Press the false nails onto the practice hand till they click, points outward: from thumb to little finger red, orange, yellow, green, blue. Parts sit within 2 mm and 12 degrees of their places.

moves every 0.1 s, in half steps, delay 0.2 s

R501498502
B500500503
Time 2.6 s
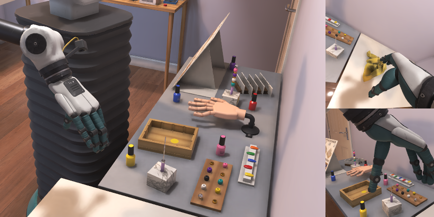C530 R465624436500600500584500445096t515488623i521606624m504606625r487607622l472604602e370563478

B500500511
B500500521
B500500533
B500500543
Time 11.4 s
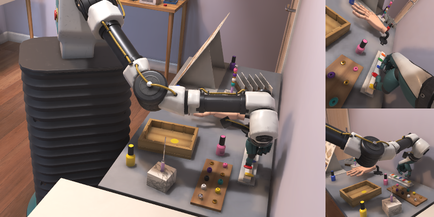C530 R582676489500600502531498595012t518528607i518566608m506543575r490540566l479539559e502621489

hold
hold
R498502501
R499510503500498500500
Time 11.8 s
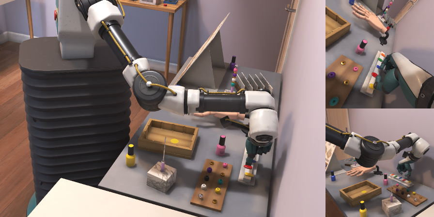C530 R582676489501600502532498595012t518528607i518566608m506543575r490540566l479539559e502620489

R499522503
R500528504500498500500
R499528503
R499524503
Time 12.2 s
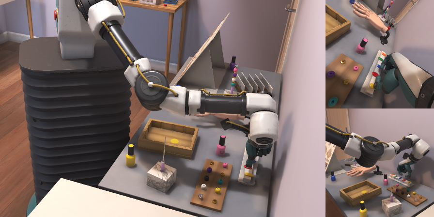C530 R582679489500600502531498595012t518528607i518566608m506543575r490540566l479539559e504621492

R498518501
R496512502
R496504502
R495504503
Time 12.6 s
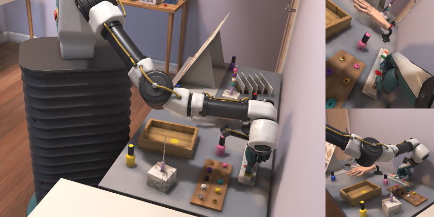C530 R583684489500600503530497595012t518528607i518566608m506543575r490540566l479539559e506622494

hold
hold
R496502502t500505500i500495500
hold
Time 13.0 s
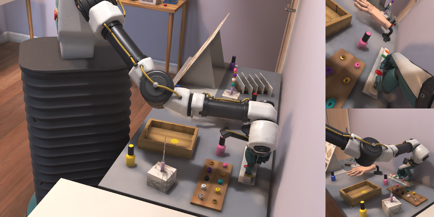C530 R583684489501600502530498595012t517528607i518566608m506543575r490540566l479539559e507622495

Ri500495500
Ri501495500
hold
Rt500503500
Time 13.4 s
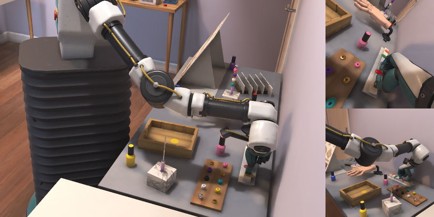C530 R583684489500600502530498595007t518531607i518562608m506543574r490540566l479539559e507622495

Rt500503500
Rt500500499i500498499m500500499
Rt500502498i500496498m501500497r500500497l500500498
Rl501500497
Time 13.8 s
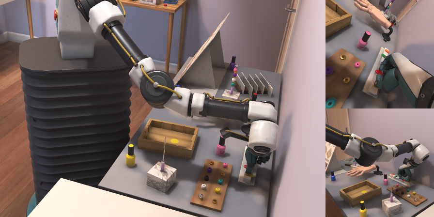C530 R583685489500600502530498595004t518533607i519559608m506543574r490540566l479539559e507622495

Rt501504498i501495498m500500497r500500497
R495498503m500500497r500500497l501501497
R495496503t500503498m500500497r500500497
R495492503m500500497l500500498
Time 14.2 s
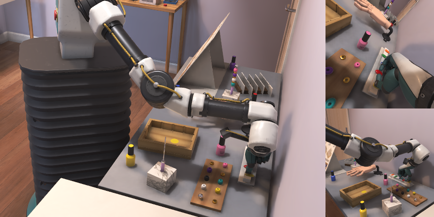C530 R583685489501600502530498595004t518532607i518559608m506543571r490540563l479539557e507622495

R495486503m500500497r500500497l500500498
R496476502
R496466505m500500497r500501498l500501498
R494448514
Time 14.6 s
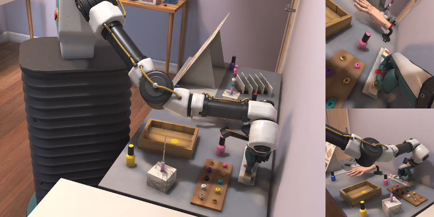C530 R583684489500600502530498595004t518533607i519559608m506543567r490540560l479540554e506622494

R490434530
R487424549m500501499r500501499
R483428569
R479444591502502499500
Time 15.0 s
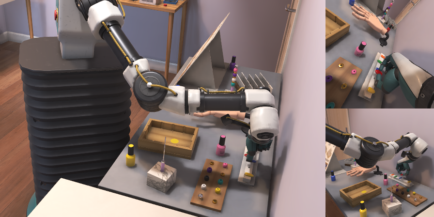C530 R582672494501600502530498595004t518533607i519559608m506544565r490541558l478541552e500620487

R476464607
R474482616502502499500
R474492621500502500500
R473496624
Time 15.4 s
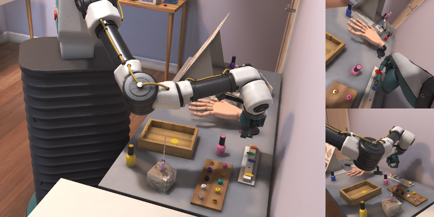C530 R578664514501600502531497595004t518533607i519559608m506544564r490541558l479541552e494621484

R473498624
R473498624502502499500
R475496623
R473496624
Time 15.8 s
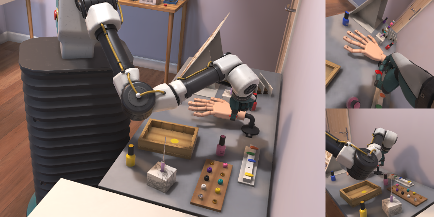C530 R574664535501600502532498595004t518533607i519559608m506544564r490541558l479541552e493630491

R474496625500502500500
R475500623
R474502621500502500500
R476508611
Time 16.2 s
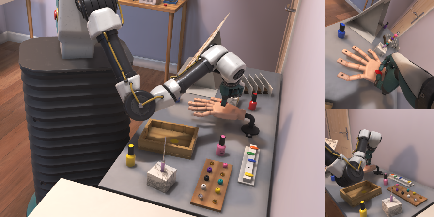C530 R569664559501600503534497594004t518533607i519559608m506544564r490541558l479541552e493645511

R477512597500502500500
R483514572
R488512547
R495506521
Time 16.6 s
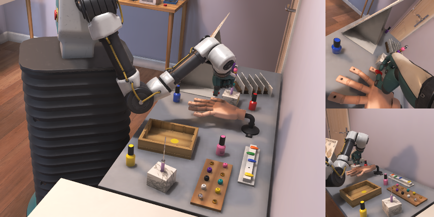C530 R565667580501600503535497594004t518533607i519559608m506544564r490541558l479541552e490654540

R497500508
hold
hold
R496504500
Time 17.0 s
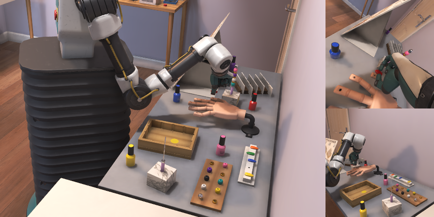C530 R565668584501600503535497594004t518533607i519559608m506544564r490541558l479541552e488655549

R496512500
R495520498
R496518497
R497514499497500499500
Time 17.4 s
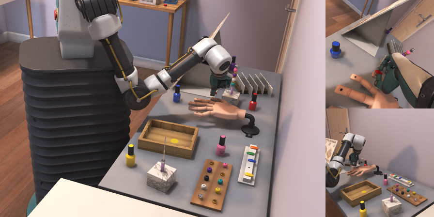C530 R564670584501600503535497594004t518533607i519559608m506544564r490541558l479541552e488655549

R498510501496500500500
R497508504490500503500
R497506504487500505500
R499504503487500505500
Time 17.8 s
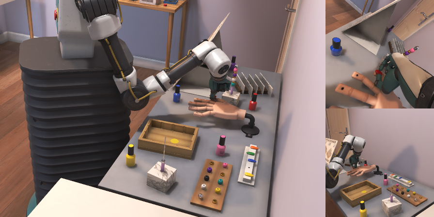C530 R564673583501600501535499594004t518533607i519559608m506544564r490541558l479541552e486656549

R498502501490500503500
R497500499495500503500
hold
hold
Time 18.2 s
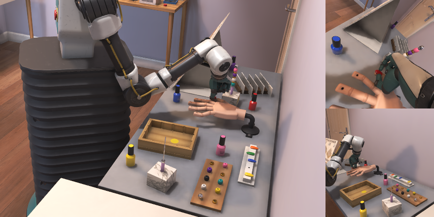C530 R564674584498600493535507593004t518533607i519559608m506544564r490541558l479541552e488655554

Rt500502499i500496498r500501500
Rt500501500i500498500
Rt500499500i500501500r500499500
Rt500496500i500503500r500499500
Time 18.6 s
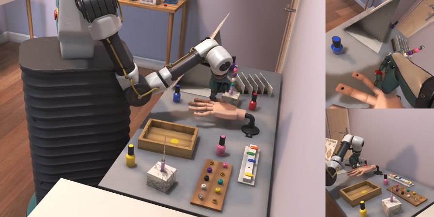C530 R564674584497600493535508593004t518533607i518559608m506544564r490542558l479541552e488654554

R498498501t500495500i500505500
Rt500497500
hold
hold
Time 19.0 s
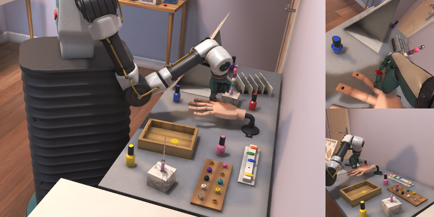C530 R564674583497600493535508593009t518529607i518562608m506544564r491541558l479541552e488654554

Rt500499500
R497492499
R497488499497500499500
R499480494494500501500
R499476494492500502500i499501500m500499504r500500502l500499502
R499480489490500503500t500501500m500500506l501498503
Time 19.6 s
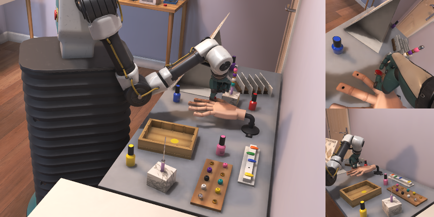C530 R564673583497600492535509593011t518528607i518564608m506544564r491541558l479541552e489654555

R500486491490500503500m500500506r500499506l500499505
R499492494m500500506
R499494498496500502500r499500504l500500503
Rm500500503r500500502
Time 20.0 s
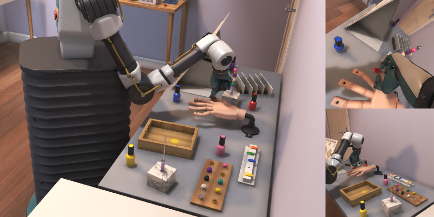C530 R564671581495599486534515593011t518529607i517565608m506544569r491541560l479539555e491653556

Rr500500502l500500502
hold
hold
R498498501
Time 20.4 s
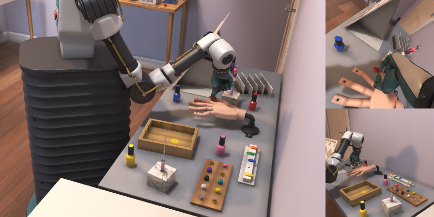C530 R564670580494599485534516593011t518529607i517565608m506544574r490540565l478539559e491653557

R498500501l501500500
hold
hold
hold
R495496496
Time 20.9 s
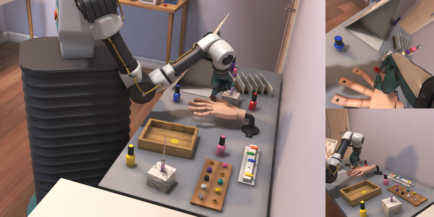C530 R564671580494599485534516593011t518529607i517565608m506544574r490540566l479539559e491653557

R493496490
R494500488
R495504489
R497510495
R497514499
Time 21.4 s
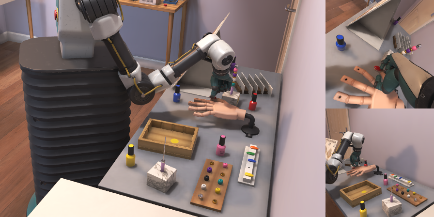C530 R564671579494599485534516593011t518529607i517565608m506544574r490540566l479539559e491653555

R496518502
R496520500
R495526498
R494530496
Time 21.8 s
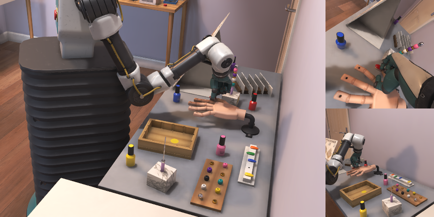C530 R564673578495599485535515593010t518529607i518563606m506544574r490540566l479539559e490654554

R493532495i499504505
R492532493i498506507
R492532493i498507509
Ri498508509
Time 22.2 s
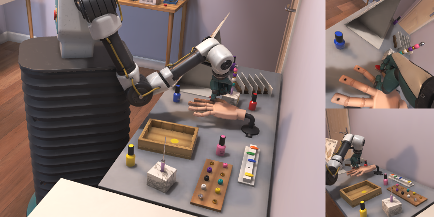C530 R564674579496599487535514593008t518529607i519561602m506544574r490540566l479539559e490654553

Ri497509510
Rt500499500i497511511
Ri497512512
R491526491i497513512
R491520491
R492508493i497513510
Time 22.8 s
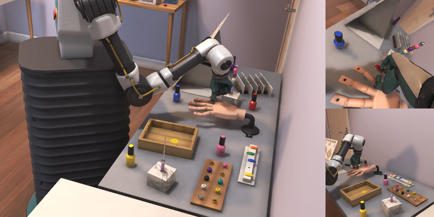C530 R564674579496599488535513593009t517529606i519561603m506544574r490540566l479539559e490654553

R495494494495500503500
R499480489500508500500i498512507
R505466479507520496500
R512460467514538493500i499505501
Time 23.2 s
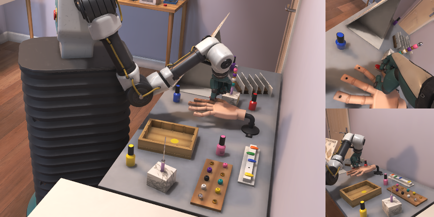C530 R563672578495599487535514593012t518529606i517567611m506544574r490540566l479539559e490654552

R517462449519556488500i501494495
R523472435516572487500i502491494
R529482425511580490500t500501500i502492495
R534490422505586493500
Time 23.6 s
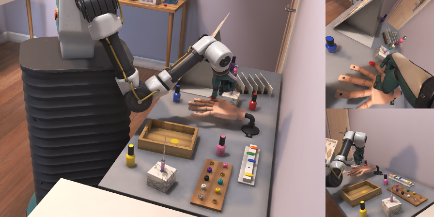C530 R566666572498600496556505583015t518528606i516573613m506544574r490540566l479539559e488655542

R537496423503586496500i500498499
R536498421499588498500
R538500420498588501500
R537498418498590501500
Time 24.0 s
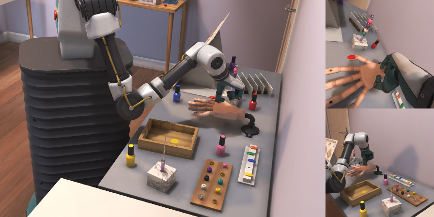C530 R573664557502600502592497540010t518529606i518565608m506544574r490540566l479539559e483656531

R537498418498590501500
R536498421497590499500
R536502421497590499500
R534512426498588501500
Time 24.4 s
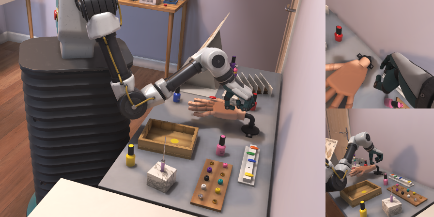C530 R580664541502600500598498481010t518529606i517565608m506544574r490540566l479539559e486655532

R530528431498590501500
R525542443498586501500
R521552453498580501500
R516548465498568501500
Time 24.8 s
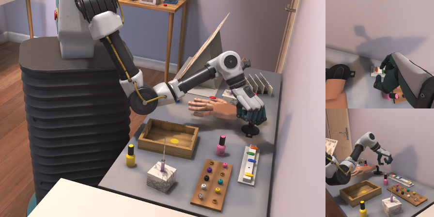C530 R587667525502600499570498429010t518529606i517565608m506544574r490540566l479539559e495651535

R509536478498548501500
R503518487498528501500
R500506496500512500500
R497498499
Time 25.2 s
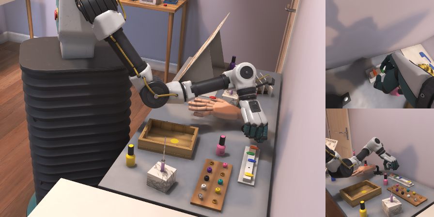C530 R591677517501600498531498405010t518529606i517565608m506544574r490540566l479539559e504646539

hold
hold
R503502501500502500500
R506508499503504501500
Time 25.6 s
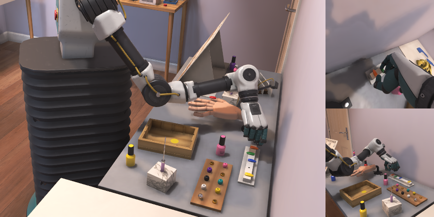C530 R591678517501600498526498403010t518529606i517565608m506544574r490540566l479539559e505646539

R512518496503506501500
R513522495504506500500
R510522497503506501500
R503516501
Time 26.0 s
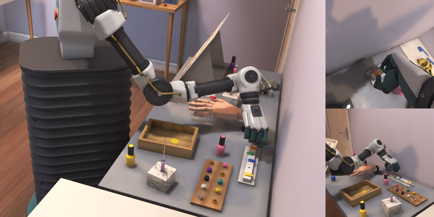C530 R593680516500600499524499403010t518529606i517565608m506544574r490540566l479539559e507644540

R498508505
R497504508
R496498509
R496496511
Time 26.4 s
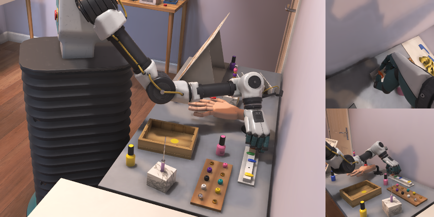C530 R594684516499600500521500402010t518529606i517565608m506544574r490540566l479539559e508643540

R496496509
R496496506
R497496504
hold
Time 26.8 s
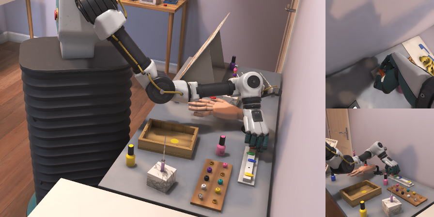C530 R594684518499600500521500402010t518529606i517565608m506544574r490540566l479539559e508643542

hold
hold
R497496504
R496496505
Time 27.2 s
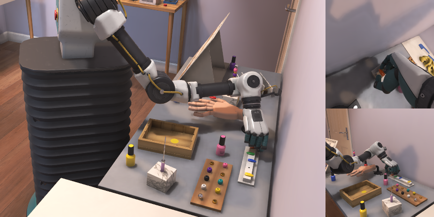C530 R594684518499600500521500402010t518529606i517565608m506544574r490540566l479539559e508643542

R496496506
hold
R497496504
hold
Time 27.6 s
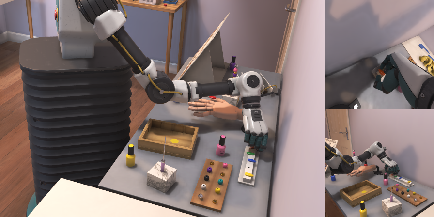C530 R594684519499600500521500402010t518529606i517565608m506544574r490540566l479539559e508644542

hold
hold
R497494499
R496490497500498500500
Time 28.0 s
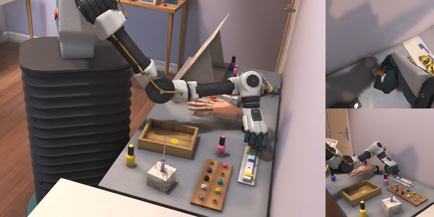C530 R594684519499600500521500402010t518529606i517565608m506544574r490540566l479539559e508644542

R492480493497492499500
R488474490496486497500
R487476491495484498500
R488482495497488499500
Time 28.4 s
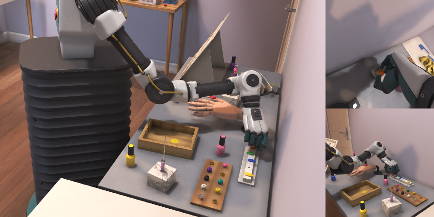C530 R593682518500600499524499403010t518529606i517565608m506544574r490540566l479539559e506645540

R492488497
R497492499500498500500
hold
hold
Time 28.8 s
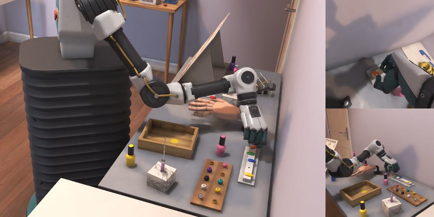C530 R591680517501600498531498405010t518529606i517565608m506544574r490540566l479539559e504646539

hold
hold
hold
R498494501
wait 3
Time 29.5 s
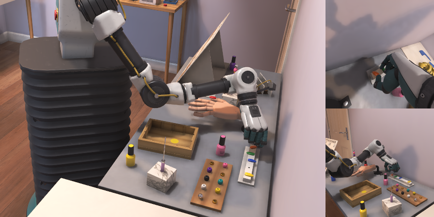C530 R591680517500600498531498405010t518529606i517565608m506544574r490540566l479539559e504646539

R498502501499498498500
R500510500
R500516500500496500500
R500518500500496500500
R498516501
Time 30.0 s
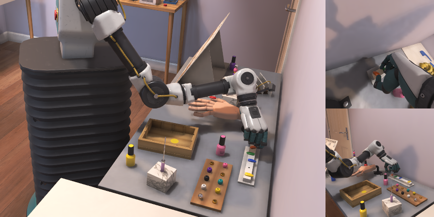C530 R592681516501600498532497405010t518529606i517565608m506544574r490540566l479539559e503647539

R498512501
R498504501
R496502502
hold
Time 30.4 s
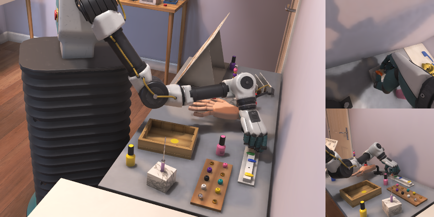C530 R592685516501600497534497406010t518529606i517565608m506544574r490540566l479539559e503647539

hold
R498498501t500499501
hold
hold
Rt500504500i501495500
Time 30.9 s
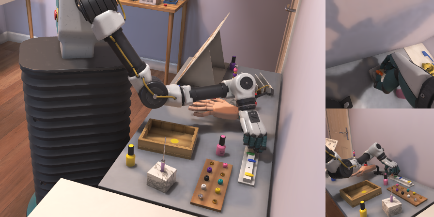C530 R592685516501600498534497406010t517530606i517565608m506544574r490540566l479539559e502647539

R498500501
Ri500495500
Rt500502500i500496500
hold
Rt500498500i500499500
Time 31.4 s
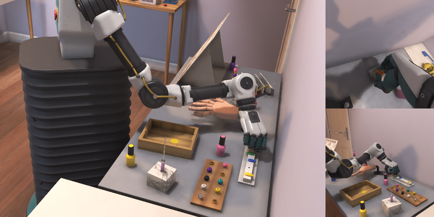C530 R592685516501600498534497406004t517533606i518560608m506544574r490540566l479539559e503647539

Rt500499500i500498499m500500499r500500499l500500499
Rt501501499i501497498m500500497r500500497l500500497
hold
Rt501503499i501496499m500500497r500500497
